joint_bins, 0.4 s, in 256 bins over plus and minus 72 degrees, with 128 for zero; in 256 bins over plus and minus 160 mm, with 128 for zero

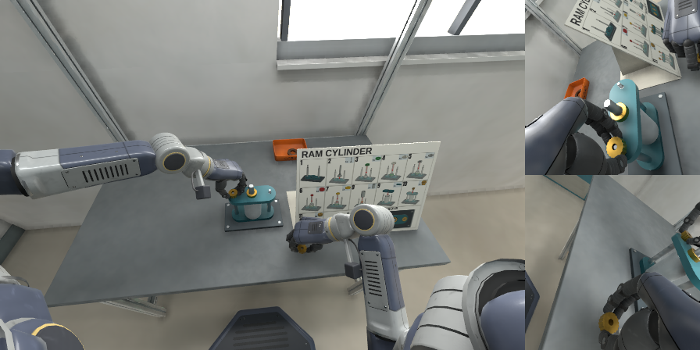R joints -40 -9 48 121 44 -100 -64, 315 -144 52, 0 0 -100, 33 94 0, 20, tips 14 29 124, 23 64 125, 6 64 125, -10 43 56, -22 42 51. L joints 40 96 -107 101 97 -36 -7, 464 53 152, 1 1 -100, -44 90 1, 19, tips 16 -30 124, 23 -64 126, 6 -64 125, -10 -43 56, -22 -42 51. Torso joints 592. Base. Head -5 50. Camera 110 -7 649, 64 -5 -77, -9 -100 0

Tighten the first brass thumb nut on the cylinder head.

128 128 128 128 128 128 128 14 128 128 128 128 128 128 128 128 128 128 128 128 128 128 128 119 102 156 97 150 74 40 12 128 128 128 128 128 128 128 128 128 128 128 128 128 128 128 128 128 128 128 128 128
